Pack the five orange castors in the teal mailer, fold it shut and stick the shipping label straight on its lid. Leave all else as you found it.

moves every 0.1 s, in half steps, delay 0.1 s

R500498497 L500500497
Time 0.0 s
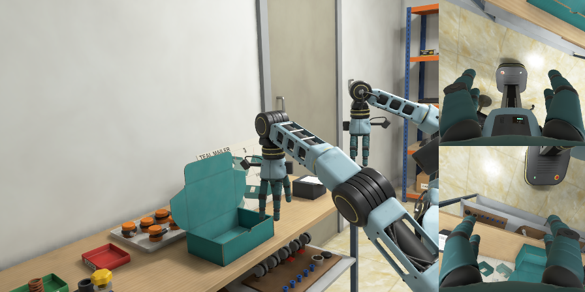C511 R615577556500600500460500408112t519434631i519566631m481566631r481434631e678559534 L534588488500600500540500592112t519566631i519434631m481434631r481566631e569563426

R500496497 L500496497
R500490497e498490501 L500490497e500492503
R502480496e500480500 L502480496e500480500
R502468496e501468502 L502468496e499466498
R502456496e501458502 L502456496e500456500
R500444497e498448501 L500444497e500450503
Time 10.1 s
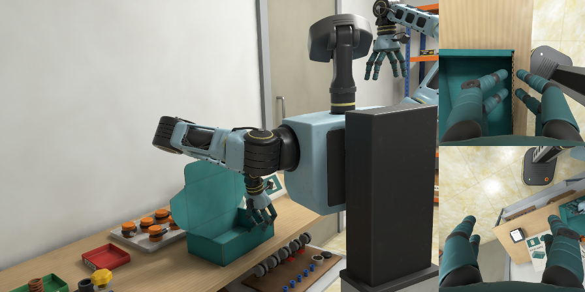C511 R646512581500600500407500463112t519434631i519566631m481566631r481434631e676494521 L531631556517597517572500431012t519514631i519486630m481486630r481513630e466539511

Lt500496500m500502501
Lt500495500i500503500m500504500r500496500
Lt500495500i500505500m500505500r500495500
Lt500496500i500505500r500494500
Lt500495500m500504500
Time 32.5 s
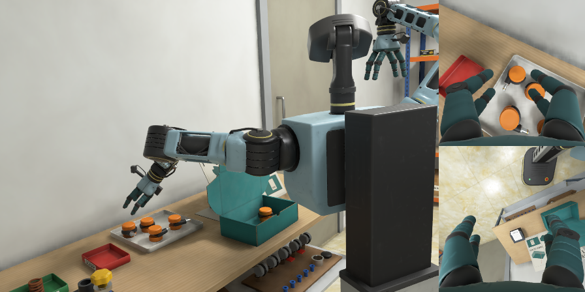C511 R646512581500600500407500463112t519434631i519566631m481566631r481434631e676495521 L414615582436575515525502597058t519538631i519463631m481463631r481537631e461543502

L439536531
L465520517505500507500
L486508505503500505500
hold
hold
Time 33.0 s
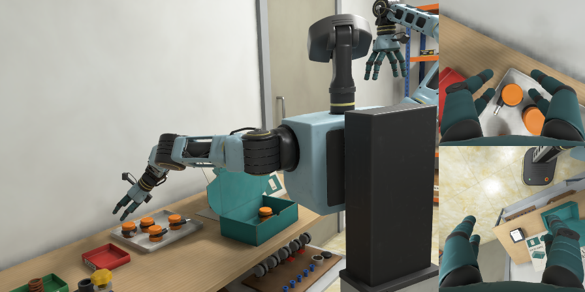C511 R646512581500600500407500463112t519434631i519566631m481566631r481434631e676495521 L404621587432572516524500597058t519538631i519463631m481463631r481537631e466551511

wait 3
L502498499
hold
hold
L502516499
L503532500
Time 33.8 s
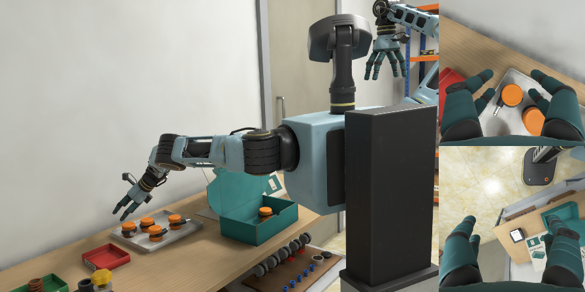C511 R646512581500600500407500463112t519434631i519566631m481566631r481434631e676495521 L404621587432571517524500597058t519538631i519463631m481463631r481537631e466551511

L503546500
L504548499
L502540499
L503530498
L500520497
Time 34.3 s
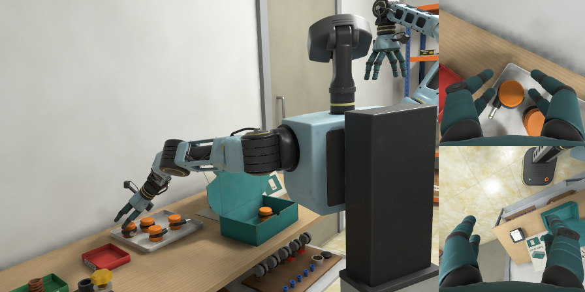C511 R646512581500600500407500463112t519434631i519566631m481566631r481434631e676495521 L404629587432571516524500597058t519538631i519463631m481463631r481537631e468556514

hold
L502504499
hold
hold
Lt500495500i500505500m500505500r500495500
hold
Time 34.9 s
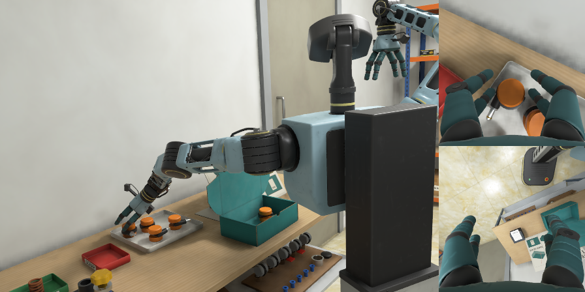C511 R646512581500600500407500463112t519434631i519566631m481566631r481434631e676495521 L404631587432571517524500597058t519538631i519463631m481463631r481537631e469558515

Lt500495500i500505500m500505500r500495500
Lt500495500i500505500m500505500r500495500
Lt500493499i500510499m500510499r500490499
Lt500486497i500522495m500522495r500478495
Lt500484495i500526491m500528491r500472491
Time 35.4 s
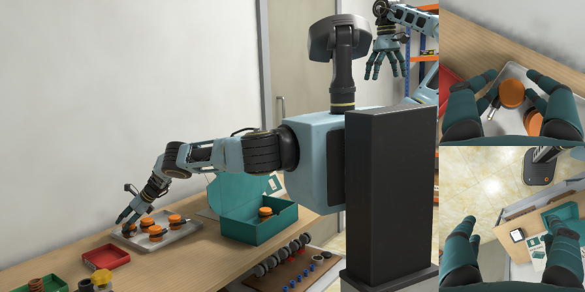C511 R646512581500600500407500463112t519434631i519566631m481566631r481434631e676495521 L404631587432571517524500597043t519530631i519470631m481468631r481531631e469558515

Lt500504501i500494501m500501500r500499500
Lm500501500
Li500483505r500499500
hold
L500500497m500503499
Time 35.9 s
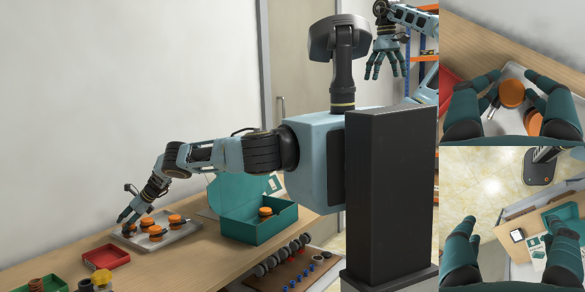C511 R646512581500600500407500463112t519434631i519566631m481566631r481434631e676495521 L404631587432571517524500597038t519528631i519474631m481468631r481532631e469558515

Lr500497500
L500486497m500504500r500496500
L502460496m500504500
L510426493502502499500m500505500
L522398487500502497500m500505499r500495499
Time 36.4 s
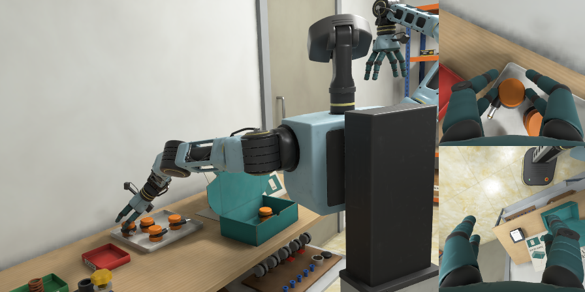C511 R646512581500600500407500463112t519434631i519566631m481566631r481434631e676495521 L404629587431571517524500597042t519529631i519471631m481468631r481531632e469557514

L544388472498502494500m500505499
L571394455495502489500m500506499r500494499e462420429
L593408444492502486500
L607420437493502483500r500494499
L612428433493502483500
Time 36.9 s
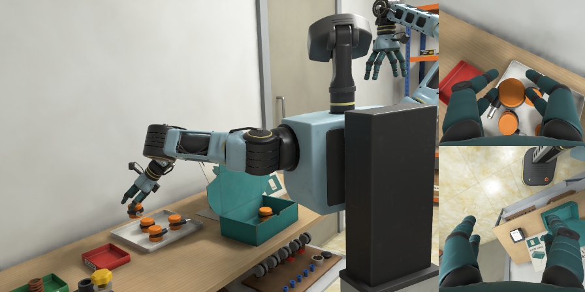C511 R646512581500600500407500463112t519434631i519566631m481566631r481434631e677494521 L416609581436575516526501597042t519529631i519471631m481469631r481531631e461542501

L614430432493502483500m500507499r500493499
L614430432492502481500
L614432432490502483500
L614432432490502483500m500508498r500493498
L614432432490502483500r500492498
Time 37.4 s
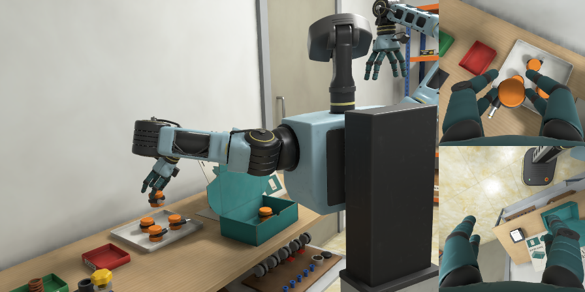C511 R646512581500600500407500463112t519434631i519566631m481566631r481434631e677494521 L439595568445582514528502596042t519529631i519471631m481469631r481531631e457536486

L616432433490504483500
L619436436491504484500e503478476
L624442440491504484500m500508499e505472487
L628450446494504487500m500509499r500491499
L635460456495506489500
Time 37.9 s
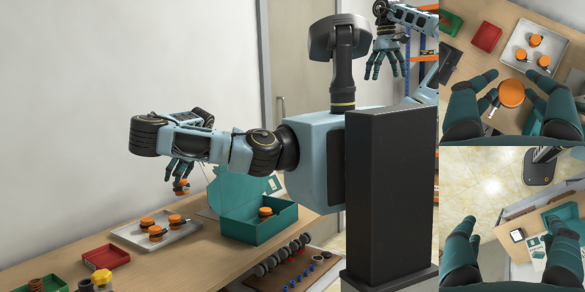C511 R646512581500600500407500463112t519434631i519566631m481566631r481434631e676494521 L462582555455588512531503595042t519529631i519471631m481469631r481531631e456533479

L640474470497508492500
L642496486499508498500r500491498
L639518507503510505500m500510498
L632542527507510510500e548460620
L621560547510512515500r500490498
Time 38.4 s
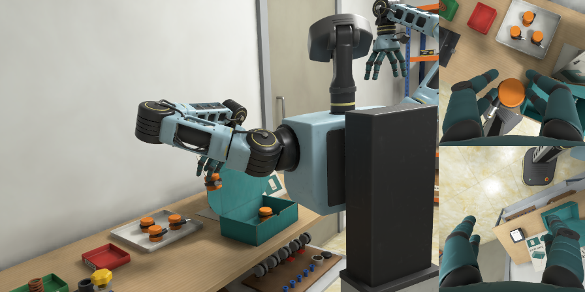C511 R646512581500600500407500463112t519434631i519566631m481566631r481434631e676494521 L487579551456589514536503593042t519529631i519471631m481469631r481531631e460526488

L607578562513512518500
L592588572515514521500m500511498
L580596578516514523500
L568598582517514525500
L553592575516512523500r500489498
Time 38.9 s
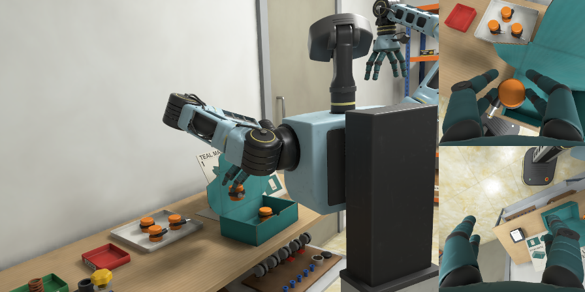C511 R646512581500600500407500463112t519434631i519566631m481566631r481434631e676494521 L509596566445579525543501590042t519529631i519471631m481469631r481531631e474524516

L541578564514510520500m500512498
L527556545
L516532523506504505500
hold
L503504500503502500500r500488498
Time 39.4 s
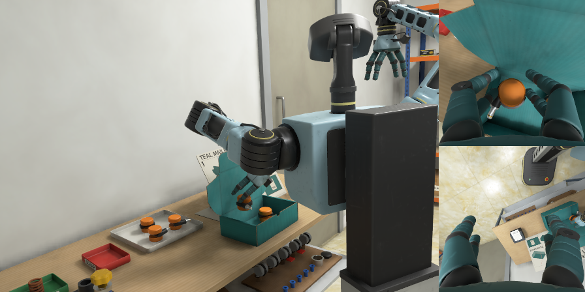C511 R647512581500600500407500463112t519434631i519566631m481566631r481434631e677494521 L515608577438571533547500588042t519529631i519471631m481469631r481531631e488532531

Lm500512497
hold
Lm500513497
hold
Lr500487498
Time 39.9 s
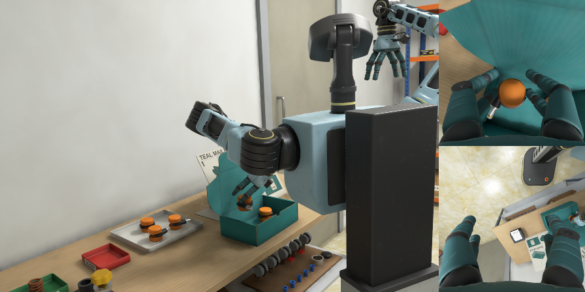C511 R647512581500600500407500463112t519434631i519566631m481566631r481434631e677494521 L516609577438571534548500588042t519529631i519471631m481470631r481531631e489532531

L497502500
L492520503
L489546508
L488574511r500486498
L488592511500498500500m500513498
L492590506e520550518
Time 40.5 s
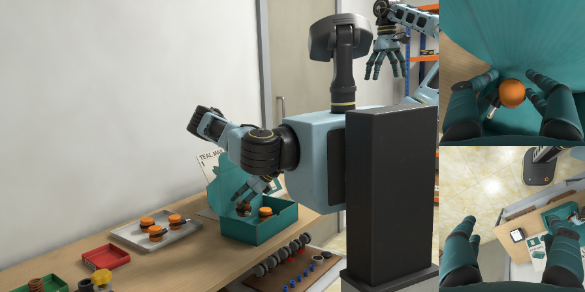C511 R647512581500600500407500463112t519434631i519566631m481566631r481434631e677494521 L514617579438571534548500588042t519529631i519471631m481470631r481531631e489536532

L496578501m500514497r500486497
L499560498r500486497
L500544497t500506500i500494500m500509498r500492498
Lt500508500i500491500m500505498r500495498
L499512498m500504499r500497498
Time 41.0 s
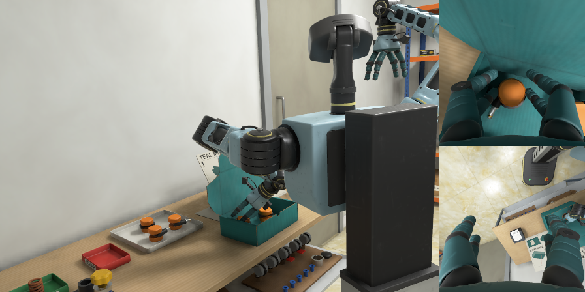C511 R647512581500600500407500463112t519434631i519566631m481566631r481434631e676495521 L513631580437570533547500588047t519532631i519469631m481469631r481531632e493545535

Lm500503499r500498499
Li500498500m500502499r500499499
Lm500501500r500499500
Lm500499500r500501500
Lm500498500r500501500
Lm500498500r500502500
Lm500497500r500504500
Lm500496500r500504500
hold
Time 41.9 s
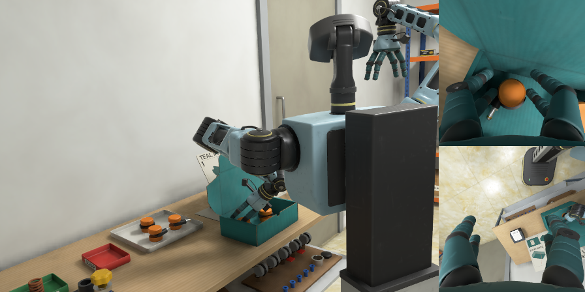C511 R647512581500600500407500463112t519434631i519566631m481566631r481434631e676495521 L513632580438571534547500588058t519537631i519463631m481467631r481533631e493546536

Lr500502501
hold
Lr500501500
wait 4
L498500497
hold
hold
L498472497
L497446495499500498500
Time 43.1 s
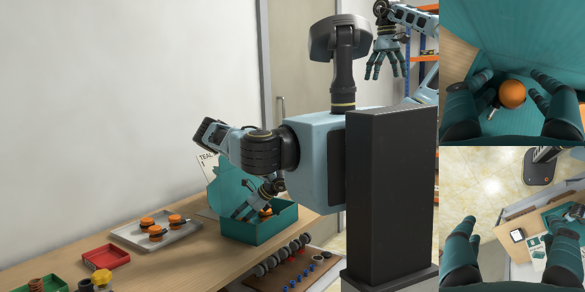C511 R647512581500600500407500463112t519434631i519566631m481566631r481434631e676495521 L513632580438571534547500588058t519537631i519463631m481463631r481537631e493546535

L490420483497498495500
L479410463493496490500
L463428430487492482500
L446452403482490474500
L434478382475486468500
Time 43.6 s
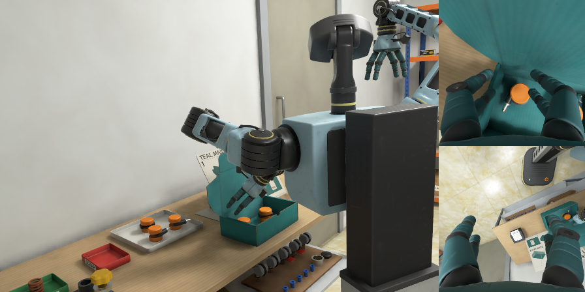C511 R647512581500600500407500463112t519434631i519566631m481566631r481434631e676495521 L510617573442576529545501589058t519537631i519463631m481463631r481537631e485536530

L428490374473486465500e395480378
L426496374472486464500
L422498379473486465500e401514339
L409500398476488466500e417540326
L390502424479494471500e434556324
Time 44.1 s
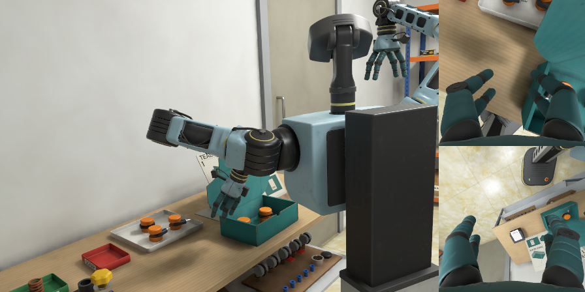C511 R646512581500600500407500463112t519434631i519566631m481566631r481434631e676494521 L497616551458590512539506592058t519537631i519463631m481463631r481537631e464533505

L373506465486500480500e460552357
L365508502492506489500
L367508537500510497500
L373508563504512502500
L382506579507514507500
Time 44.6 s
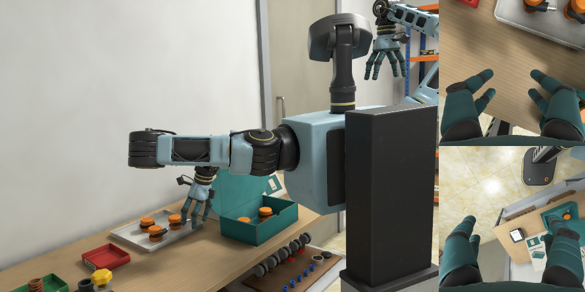C511 R646512581500600500407500463112t519434631i519566631m481566631r481434631e676494521 L471617546472596504541508591058t519537631i519463631m481463631r481537631e455542478

L389508588511516509500
L393506595514518512500
L397506600515518514500e508496553
L400506605516518516500e512498565
L404506607516520516500e515500570
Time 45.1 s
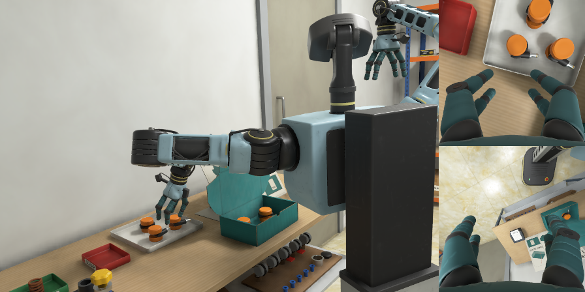C511 R646512581500600500407500463112t519434631i519566631m481566631r481434631e677494521 L448619564468594514550505586058t519537631i519463631m481463631r481537631e456542484

L405506608518520515500
L408506609519520516500
L408506606519518516500
L413506603518518515500
L425506587515514514500
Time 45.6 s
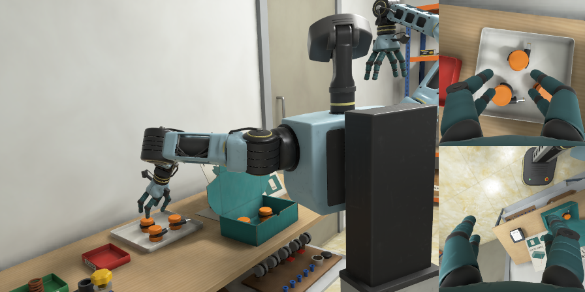C511 R646512581500600500407500463112t519434631i519566631m481566631r481434631e676494521 L429620586462588527561501579058t519537631i519463631m481463631r481537631e459544498

L442504570512512511500
L465502544
L485498523506504505500
hold
hold
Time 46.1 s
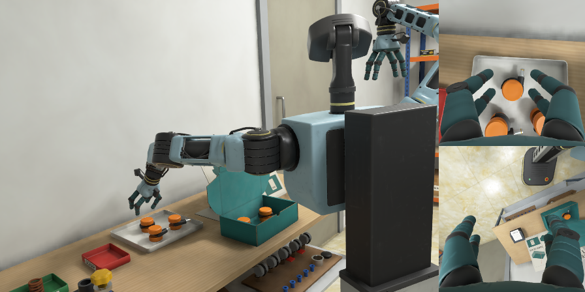C511 R646512581500600500407500463112t519434631i519566631m481566631r481434631e677494521 L419621597460585535566500575058t519537631i519463631m481463631r481537631e464549509

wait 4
L502498499
hold
hold
L502500499
hold
hold
hold
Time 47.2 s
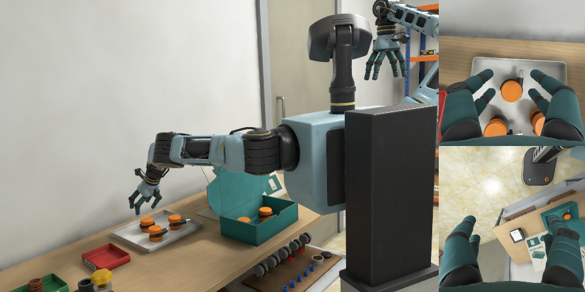C511 R646512581500600500407500463112t519434631i519566631m481566631r481434631e677494521 L420621598459584536566500575058t519537631i519463631m481463631r481537631e464550509

L502514496
L504532495
L504546495
L505550497
L503540498
L503530498
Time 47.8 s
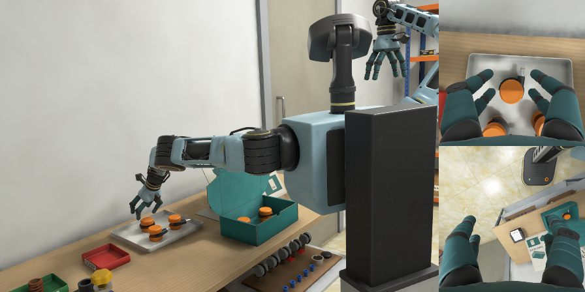C511 R646512581500600500407500463112t519434631i519566631m481566631r481434631e677494521 L420627598459584536566500575058t519537631i519463631m481463631r481537631e465553510

L500518497
L500512497
hold
hold
hold
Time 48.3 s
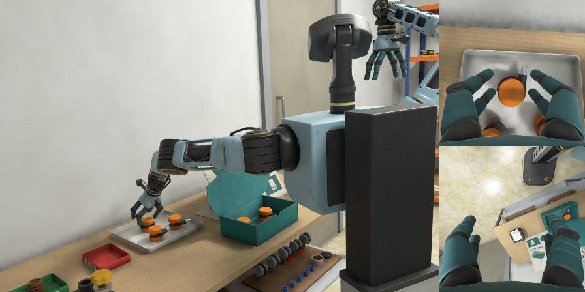C511 R646512581500600500407500463112t519434631i519566631m481566631r481434631e677494521 L420632598459584536566500575058t519537631i519463631m481463631r481537631e466555511

Lt500495500i500505500m500505500r500495500
hold
Lt500495500i500505500m500505500r500495500
Lt500496500i500505500m500504500r500495500
Lt500494499i500510498m500509499r500491499
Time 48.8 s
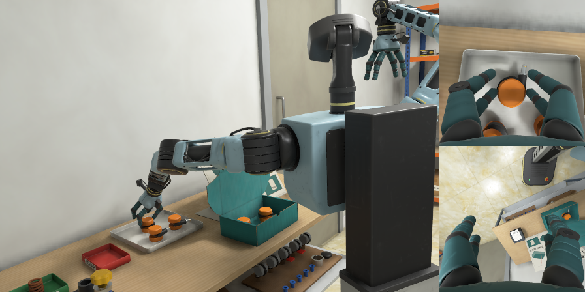C511 R646512581500600500407500463112t519434631i519566631m481566631r481434631e677494521 L420632598459584536566500575050t519533631i519467631m481467631r481533631e466555512

Lt500486497i500521495m500521496r500479496
Lt500483495i500526492m500527492r500473492
Lt500504501i500495501m500501500r500499500
hold
hold
